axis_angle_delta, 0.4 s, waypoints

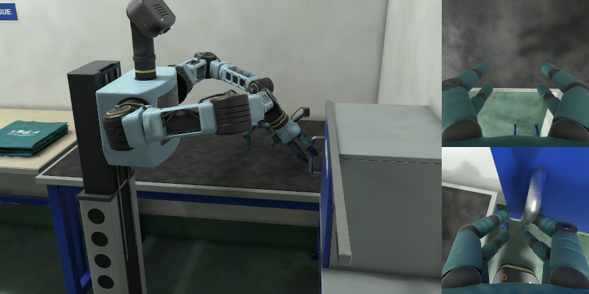R 531 91 1004, 63 14 -77, 21 -98 0, 21, tips 18 -16 131, 19 21 132, -19 17 131, -19 -17 131. L 357 330 926, 0 0 -100, 100 1 0, 69, tips 19 43 131, 19 -43 131, -19 -43 131, -19 43 131. Base. Camera 519 -1242 1562, -18 91 -38, 98 19 -2

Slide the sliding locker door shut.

right position: -0.2 -0.2 0.1; rotation: 0.10 -0.38 0.92 0.3; gripper: 0.3; thumb: 0.0 0.0 0.0; index: 0.0 -1.8 -0.6; middle: 0.0 0.1 0.0; ring: 0.0 0.0 0.0
left position: -0.1 0.1 0.0; gripper: 7.0; thumb: 0.0 0.0 0.0; index: 0.0 0.0 0.0; middle: 0.0 -0.1 0.0; ring: 0.0 0.0 0.0
base: 0.0 0.0 0.0
